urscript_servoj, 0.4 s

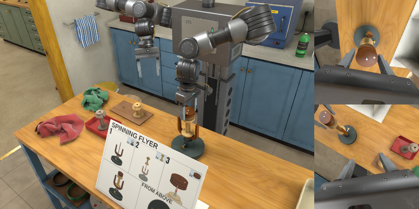R joints 116 22 -95 123 -67 1 -28, 478 -55 1160, 31 29 -91, 69 -72 0, 72. L joints 119 22 -124 103 -63 21 -106, 531 199 1074, 0 0 -100, 100 -6 0, 66. Torso joints 799. Camera 1250 666 1736, -61 -54 -58, -63 77 -6
servoj([2.0324, 0.3792, -1.6644, 2.1554, -1.1737, 0.0180, -0.4935]) # right
rq_move(87) # right
servoj([2.0743, 0.3865, -2.1668, 1.7900, -1.0919, 0.3728, -1.8457]) # left
rq_move(101) # left
set_torso([0.799])

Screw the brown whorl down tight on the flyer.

servoj([2.0344, 0.3799, -1.6633, 2.1551, -1.1741, 0.0207, -0.4936]) # right
servoj([2.0213, 0.4138, -2.0625, 1.7807, -1.1956, 0.3385, -0.8907]) # left
set_torso([0.798])
